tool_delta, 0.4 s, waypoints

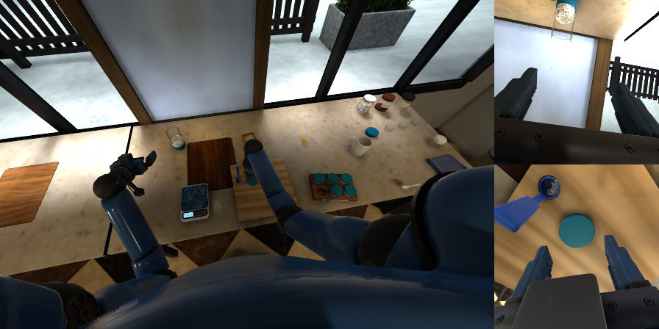R 26 806 453, 1 100 0, 42 0 91, 68. L -422 581 408, -15 53 83, -98 0 -18, 94. Base. Head -10 57. Camera 894, 0 84 54, 100 0 0

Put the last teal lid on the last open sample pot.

R501500557500500500500 L500500500 B500500500 E500500
